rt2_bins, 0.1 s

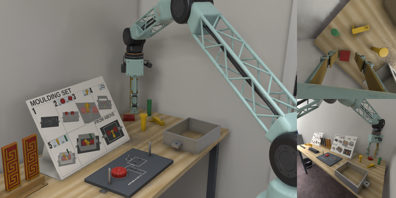R 463 -890 73, 0 2 -100, -4 100 2, 76. Base. Camera 515 907 702, -7 -95 -31, -100 6 2

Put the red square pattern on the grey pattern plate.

0 128 128 127 128 128 128 145 128 128 128
